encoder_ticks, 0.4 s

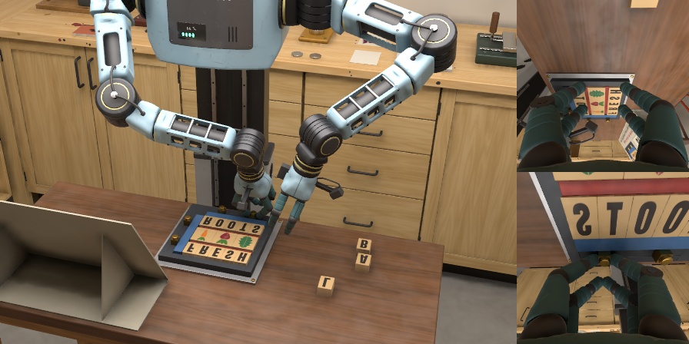R joints 44 -7 -96 76 -113 81 1, 204 126 48, -36 2 -93, -10 -100 2, 12, tips 18 -12 131, 19 16 131, -19 6 130, -19 -6 130. L joints 77 72 -111 121 -98 51 42, 350 215 130, -2 -32 -95, 100 -9 1, 45, tips 19 31 131, 19 -31 131, -19 -31 131, -19 31 131. Torso joints 910. Base. Camera 1583 391 991, -84 -16 -51, -19 98 0
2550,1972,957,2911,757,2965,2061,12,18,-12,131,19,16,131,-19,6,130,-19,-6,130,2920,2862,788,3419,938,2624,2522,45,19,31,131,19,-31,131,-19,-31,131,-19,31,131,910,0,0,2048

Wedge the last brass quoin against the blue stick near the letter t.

2572,2000,972,2978,768,2993,2089,61,18,-40,131,19,46,130,-19,38,131,-19,-38,131,2919,2861,788,3419,937,2624,2522,46,19,31,131,19,-31,131,-19,-30,131,-19,30,131,910,0,0,2048
